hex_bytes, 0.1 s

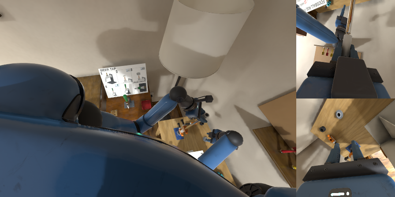R 445 772 102, 0 99 14, -41 13 -90, 38. L 296 509 166, 74 61 -27, 34 0 94, 26. Base. Camera 996, 0 87 49, 100 0 0

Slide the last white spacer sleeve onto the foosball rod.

80080080080080080099882780681A800800800FFF800800800
